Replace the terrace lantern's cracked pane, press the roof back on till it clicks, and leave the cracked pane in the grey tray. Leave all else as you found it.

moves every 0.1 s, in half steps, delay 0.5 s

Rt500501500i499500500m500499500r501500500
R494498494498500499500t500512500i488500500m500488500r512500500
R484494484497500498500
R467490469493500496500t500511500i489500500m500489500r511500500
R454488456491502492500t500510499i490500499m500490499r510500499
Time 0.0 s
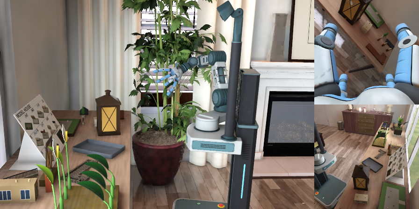C513 R510597814420552471471507595160t500407658i593500658m500593658r407500658e597549785

R439484446489502491500t500511500i490500500m500489500r511500500
R429478435486502492500t500511500i489500500m500489500r511500500
R425478430484502491500t500512500i489500500m500489500r511500500
R423478429484504488500t500511500i489500500m500489500r511500500
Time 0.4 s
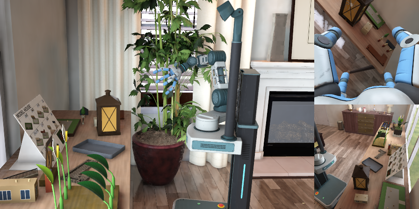C513 R508596812420553470471509595146t500418658i583500658m500583658r417500658e596548784

R424476428484504488500t500511500i489500500m500489500r511500500
R423476429484502491500t500512500i489500500m500489500r511500500
R423478429484502491500t500512500i489500500m500489500r511500500
R423478429486502489500t500512500i489500500m500488500r512500500
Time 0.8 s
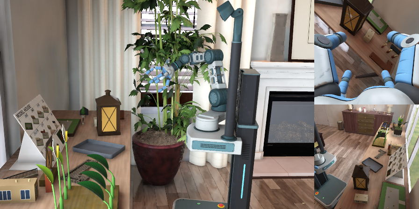C513 R494592799423555466473520594122t500430658i572500658m500571658r429500658e590546780

R423478429486502489500t500512500i488500500m500488500r512500500
R425478430484504491500t500511500i488500500m500488500r512500500
R425478430484504491500t500506500i487500500m500488500r512500500e441510502
R425478430484502491500t500504500i494500500m500494500r506500500
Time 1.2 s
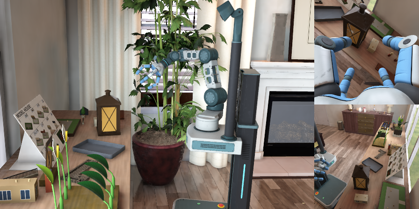C513 R476587782428557460478536591092t500447658i557500658m500557658r443500658e579544778

R431480436484502491500i498500499m500498499r502500499
R440482444486502492500t500507499i492500498m500492498r508500498
R455486458490502497500t500501500i497500500m500498500r502500500
R471490471494502499500i498500500
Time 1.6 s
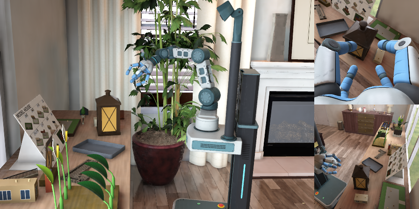C513 R461583768432558456483546587068t500459658i546500658m500545658r455500658e569545777

R483494485497502498500
R494498494498500499500
R498500499
hold
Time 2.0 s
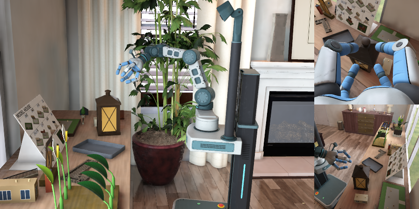C513 R446578754435558450487556582054t500464657i537500657m500537657r463500657e553547777

hold
R496504495
R489512491
R480524483
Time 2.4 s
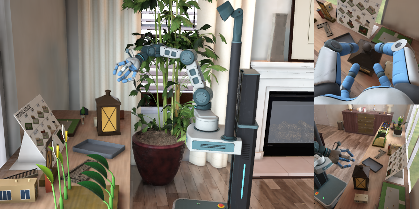C513 R444578752436558449488558581057t500462658i538500657m500539658r461500658e551547777

R469536477
R462542473
R459544471
R463538472
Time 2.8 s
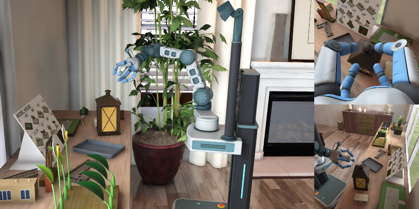C513 R443579751436557449488558581057t500462658i538500657m500539658r461500658e550548777

R470530476
R475526479
R474524480
R478522482
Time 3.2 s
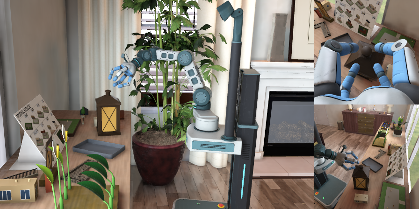C513 R436586746436557449488558581057t500462658i538500657m500539658r461500658e546549776

R481516484t500502500i499500500m500498500r502500500
R487510490t500513500i488500500m500487500r513500500
R493506496
Rt500513500i488500500m500487500r513500500
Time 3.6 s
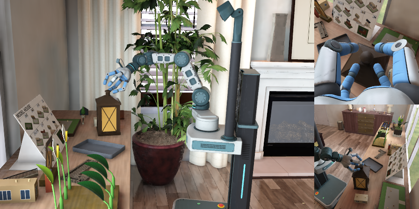C513 R429594741436557449488558581057t500462658i538500657m500539658r461500658e539551773

Rt500513500i488500500m500490500r503500500
Rt500513500i488500500m500500499r500500499
Rt500506499i488500500
Rt500505500i495500500
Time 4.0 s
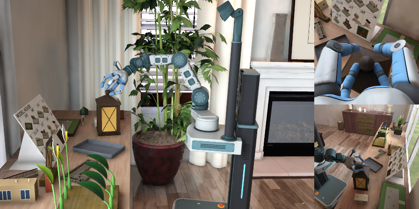C513 R426596738436557449488558581040t500471658i531500658m500530658r469500658e536552773

Rt500502500i495500500
Rt500509496i489500494m500483494r515500494
Rt500518488i474500482m500467484r531500484
R500498500t500520487i472500479m500463480r536500481
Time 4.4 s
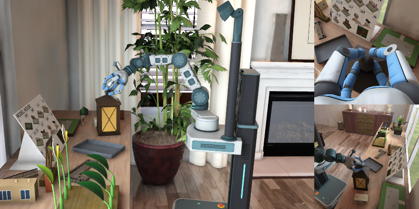C513 R426596738436557449488558581025t500485658i518500658m500530659r470500658e536552773

R500496500t500526480i464500467m500454467r545500468
R502484501i465500469r545500469
R502468501
R502454501i466500470m500455468
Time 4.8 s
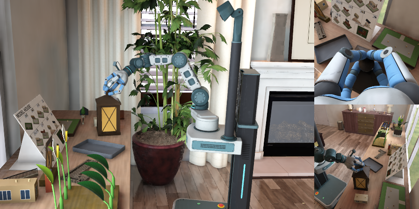C513 R426596738436557449488558581019t500490656i511500655m500527658r472500657e536552772

R500464500
R498474499
R501482498
R502490501
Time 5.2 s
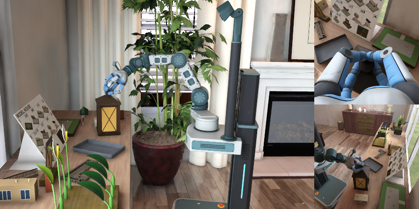C513 R426595738436558449488558581016t500491655i509500654m500526657r473500657e536552772

hold
hold
R501500498
R507500488500502500500e511502497
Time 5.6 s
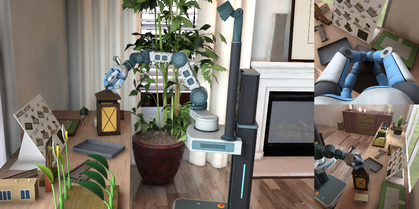C513 R426587738436557449488558581016t500491655i509500654m500526657r473500657e536550772

R517498475500504500500
R530494457500506500500
R539494442501508498500
R548494426501508498500
R556492417501510498500
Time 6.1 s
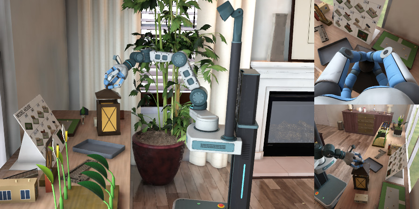C513 R426587738436557449488558581016t500491655i509500654m500526657r473500657e536550772

R558492413501512498500
R558494413501512498500
R554504416501510498500
R549518424501508498500
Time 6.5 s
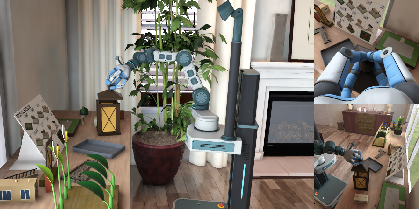C513 R433586728433558453493558581016t500491655i509500654m500526657r473500657e547546767

R532548449501506498500
R515578474501504498500
R502596492
R496602502e481514482
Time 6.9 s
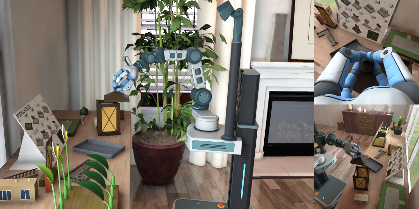C513 R444585711431558458499558582016t500491655i509500654m500526657r473500657e556543763

R496604507
R495602509500500500500
R493600508
R495596509
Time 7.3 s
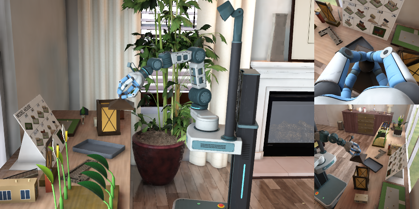C513 R451595700429559462504557582016t500491655i509500654m500526657r473500657e558543760

R499584506
R498572503
R499558502
R499544502
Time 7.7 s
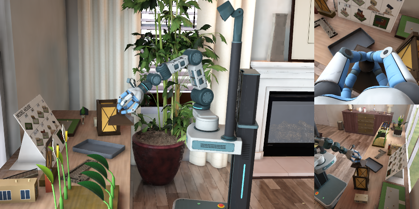C513 R450617700429560462504557582016t500491655i509500654m500526657r473500657e553546756

R500532500
R500522500t500519487i473500479m500464478r535500479
R500510500t500507496i490500494m500487494r513500495
Rt500499500i501500500m500501500r499500500
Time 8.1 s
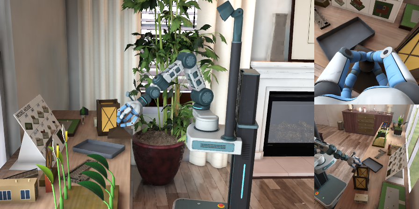C513 R449636702429560462504557582016t500491655i509500654m500526657r473500657e544551752

Rt500497500i503500500m500503500r497500500
Rt500495500i505500500m500504500r495500500
Rt500483501i517500501m500512499r487500499
Rt500482502i517500503m500514500r486500500
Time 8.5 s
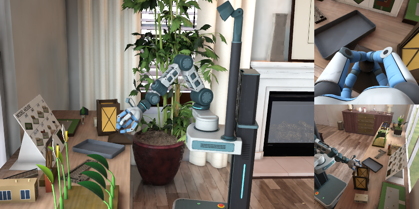C513 R449644702429560462504557582016t500491655i509500654m500526657r473500657e539553750

Ri515500503m500509500r491500500
R500500500t500493501m500499500r501500500
Ri505500500m500492500r508500500
Ri503500500m500492500r509500500
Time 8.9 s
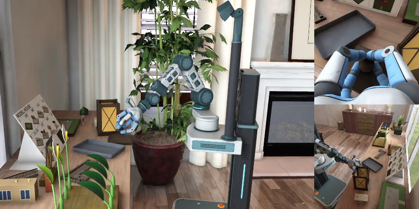C513 R449644702429560462504557582025t500486655i513500654m500530657r469500657e539553750

Rt500499500m500494500
R502498501t500492500i508500500m500505500r496500500
R510490506m500506500
R521480512
